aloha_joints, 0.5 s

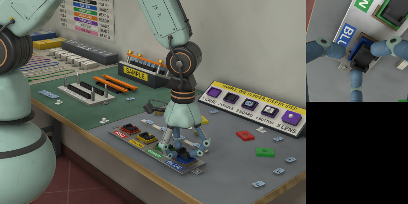R joints 46 30 117 14 27 -58, 276 -314 830, 0 0 -100, 100 -1 0, 39, tips 0 -25 132, 25 14 133, -26 14 132. Torso joints 253. Base. Camera -369 -965 1327, 60 71 -36, 76 -65 0
[0.798, 0.528, 2.047, 0.249, 0.473, -1.005, 0.28, 0.000, -0.025, 0.132, 0.025, 0.014, 0.133, -0.026, 0.014, 0.132, 0.253, 0.000, 0.000, 0.000]

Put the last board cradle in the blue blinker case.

[0.796, 0.550, 2.048, 0.260, 0.450, -1.016, 0.26, 0.000, -0.025, 0.132, 0.023, 0.014, 0.132, -0.024, 0.014, 0.132, 0.253, 0.000, 0.000, 0.000]
